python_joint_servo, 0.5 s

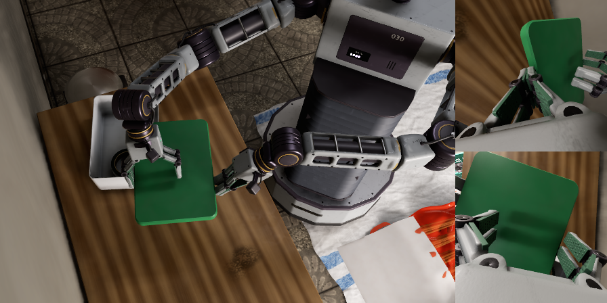R joints 66 44 -29 67 -111 103 -22, 724 -438 194, 25 31 -92, 54 -83 -13, 112. L joints 90 0 -84 67 -99 54 -81, 669 -275 179, 33 -57 -75, 37 -65 66, 0. Torso joints 190. Camera 1203 -102 1362, -47 -14 -87, -38 92 5
right.servo_j([1.153, 0.766, -0.498, 1.174, -1.936, 1.792, -0.390])
right.gripper.move(0.112)
left.servo_j([1.573, -0.002, -1.459, 1.172, -1.728, 0.945, -1.417])
left.gripper.move(0.000)
torso.move(0.190)

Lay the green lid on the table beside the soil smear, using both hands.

right.servo_j([1.201, 0.579, -0.598, 1.108, -1.990, 1.708, -0.289])
left.servo_j([1.611, 0.011, -1.454, 0.978, -1.577, 1.238, -1.634])
torso.move(0.188)
